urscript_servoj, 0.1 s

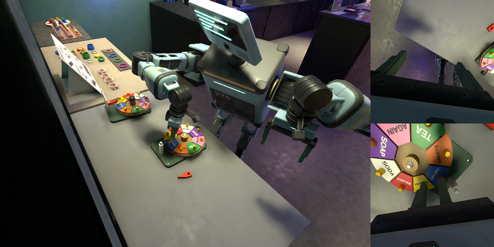R joints 134 24 -94 104 -83 94 -36, 485 -89 100, 4 -11 -99, 91 41 -1, 24. L joints 152 59 -88 103 -68 112 -131, 457 329 265, 0 0 -100, 0 -100 0, 110. Torso joints 319. Base. Camera 1009 329 740, -62 -43 -65, -60 80 5
servoj([2.3435, 0.4267, -1.6458, 1.8081, -1.4496, 1.6329, -0.6272]) # right
rq_move(200) # right
servoj([2.6478, 1.0273, -1.5360, 1.7991, -1.1912, 1.9550, -2.2895]) # left
rq_move(0) # left
set_torso([0.319])
set_base([0.000, 0.000, 0.0000])

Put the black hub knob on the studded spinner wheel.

servoj([2.3414, 0.4461, -1.6221, 1.9098, -1.4325, 1.6369, -0.7037]) # right
rq_move(154) # right
